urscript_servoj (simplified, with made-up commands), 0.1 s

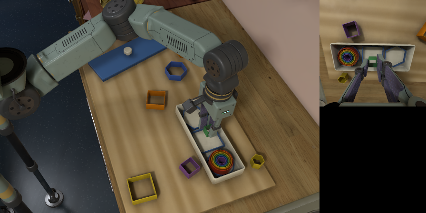R joints -16 108 76 85 73 105 104, 694 -261 994, 0 0 -100, -5 100 0, 21. Torso joints 605. Base. Camera 402 -672 1727, 21 56 -80, 94 -34 1
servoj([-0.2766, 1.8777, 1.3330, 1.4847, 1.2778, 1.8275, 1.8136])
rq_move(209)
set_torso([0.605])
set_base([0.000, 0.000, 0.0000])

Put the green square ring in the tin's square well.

servoj([-0.2739, 1.8716, 1.3367, 1.4838, 1.2807, 1.8250, 1.8267])
rq_move(217)
